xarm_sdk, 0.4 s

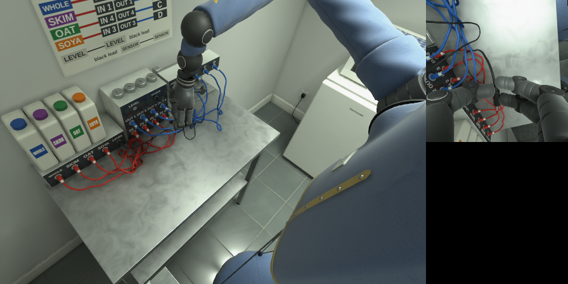R 676 -87 218, 8 14 -99, -86 52 0, 2, tips 0 -15 158, 15 6 160, -15 14 160. Base. Camera 244 391 898, 31 -55 -77, -80 -59 10
arm.set_servo_cartesian([675.5, -87.2, 218.5, 179.8, 9.3, -121.2])
arm.set_gripper_position(11)
arm.move_thumb(0.0, -14.7, 158.2)
arm.move_index(15.2, 5.7, 159.9)
arm.move_middle(-15.2, 14.0, 160.4)
base.move(0.0, 0.0, 0.0)

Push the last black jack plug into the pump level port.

arm.set_servo_cartesian([723.4, -70.4, 223.8, 180.0, 7.9, -153.7])
arm.set_gripper_position(0)
arm.move_thumb(0.0, -10.5, 155.6)
arm.move_index(15.2, 2.2, 157.6)
arm.move_middle(-15.2, 8.9, 157.8)
